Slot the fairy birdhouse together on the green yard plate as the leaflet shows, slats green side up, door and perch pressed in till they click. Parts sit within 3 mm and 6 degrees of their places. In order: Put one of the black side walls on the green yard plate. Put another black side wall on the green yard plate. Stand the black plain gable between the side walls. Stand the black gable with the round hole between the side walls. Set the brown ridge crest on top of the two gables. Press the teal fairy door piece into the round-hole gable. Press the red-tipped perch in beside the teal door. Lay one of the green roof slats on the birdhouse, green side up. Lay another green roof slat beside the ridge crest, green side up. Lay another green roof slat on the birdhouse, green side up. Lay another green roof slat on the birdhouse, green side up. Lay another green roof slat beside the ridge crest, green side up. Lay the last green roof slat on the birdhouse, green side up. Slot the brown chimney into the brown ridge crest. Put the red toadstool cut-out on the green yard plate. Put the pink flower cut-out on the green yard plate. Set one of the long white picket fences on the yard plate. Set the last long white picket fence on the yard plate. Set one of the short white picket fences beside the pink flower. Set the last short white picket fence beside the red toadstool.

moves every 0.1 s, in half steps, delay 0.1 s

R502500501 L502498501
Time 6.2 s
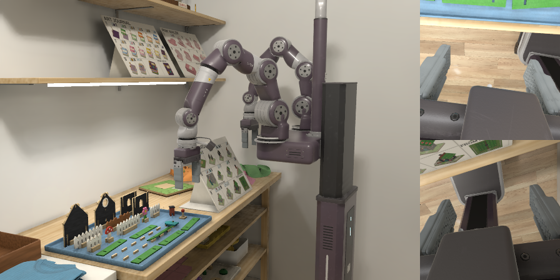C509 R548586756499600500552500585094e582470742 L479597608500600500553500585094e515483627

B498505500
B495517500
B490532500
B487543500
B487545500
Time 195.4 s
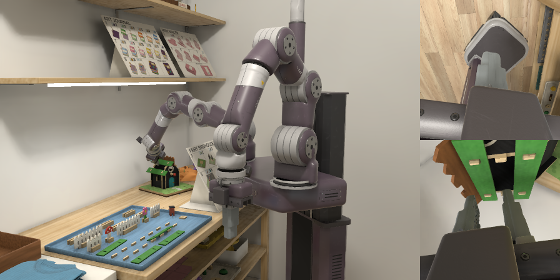C509 R435605765502552585456577454032e470527679 L509599490500600500425500566000e539486519

R496514382480512520506
R497518381477516520500
R497518381476518521500
R497514381474518522500
R497514381471520522500
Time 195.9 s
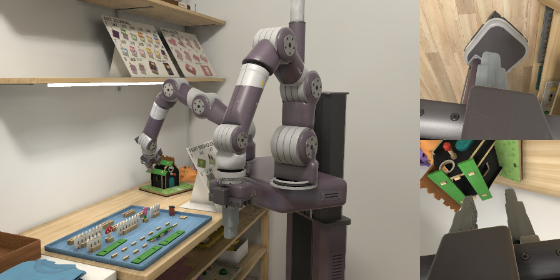C509 R434609732500567574437557448038e466512664 L509599490500600500425500566000e539486519

R498512385471522522500
R497514386473522521500
R498512391472522519500
R496512392470522518500
R498510393470524518500
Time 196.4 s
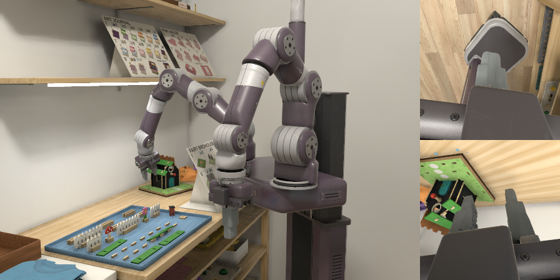C509 R432612706498581558420534450038e466506655 L509599490500600500425500566000e539486519

R498510393472526516500
R498510396471526515500
R496510398471524515500
R498510396471526512500
R496508395471526512500
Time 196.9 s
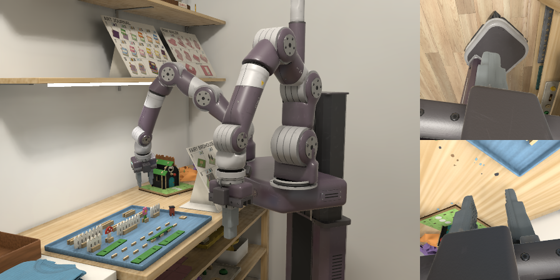C509 R431614679496593538408511463038e466500646 L509599490500600500425500566000e539486519

R496508395469526511500
R498510396469526511500
R496510395470528508500
R496510392470528508500
R495510388468528506500
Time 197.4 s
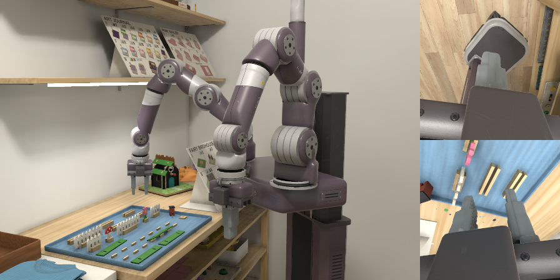C509 R429617650493599513401495489038e465498635 L509599490500600500425500566000e539486519

R496512385469526503500
R496514382469526503500
R494514380470526502500
R494516380469526501500
R493520379470526499500
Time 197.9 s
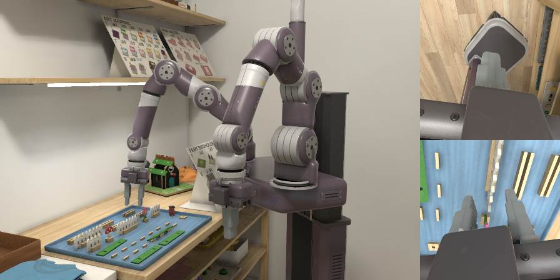C509 R428620623491599492401492512038e463500627 L509599490500600500425500566000e539486519

R491524383473522499500
R490530387475520498500
R483532398477518498500
R476532415482514500500
R469528452487508500500
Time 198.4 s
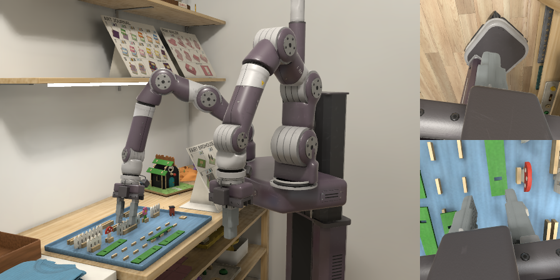C509 R425628594489596473405498532038e459509614 L509599489500600500425500566000e540486519

R466522485
R477510501
R490502504
hold
hold
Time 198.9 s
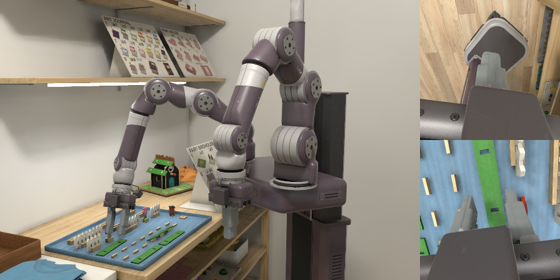C509 R419633588488594468407500536038e455516612 L509599490500600500425500566000e540486519

R503506497
R505516496500502503500
R505516496
R503512497
R500516497
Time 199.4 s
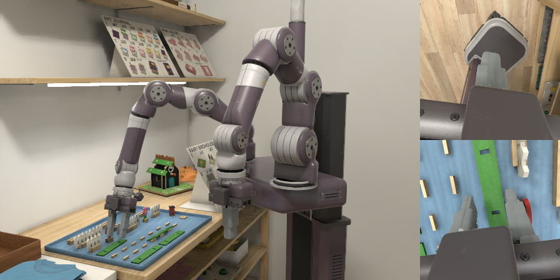C509 R420636587487594468407499537038e455518611 L509599489500600500425500566000e540486519

R499522496
R499522496
R500516497
R502510499
R500504500
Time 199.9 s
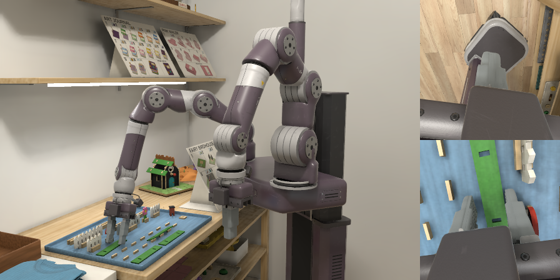C509 R419641586487594468407499536038e453523610 L509599489500600500425500566000e540486519

R500502500
hold
hold
R503498500500500500462
hold
